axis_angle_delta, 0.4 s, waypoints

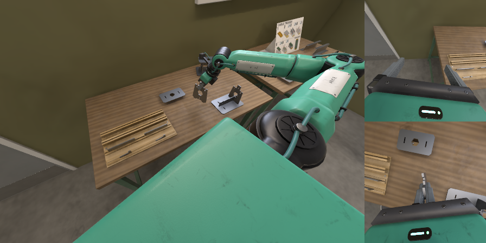R 483 -512 172, 38 8 -92, 19 -98 -1, 5. L 555 355 299, 73 -28 -63, -40 -92 -5, 110. Base. Head -41 54. Camera 109 -49 631, 45 -38 -81, -65 -76 0

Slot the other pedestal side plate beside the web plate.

right position: -9.2 -13.6 -0.9; rotation: -0.01 -0.01 -1.00 21.0; gripper: 0.0
left position: 0.0 0.0 0.0; rotation: -0.48 -0.76 0.45 0.1
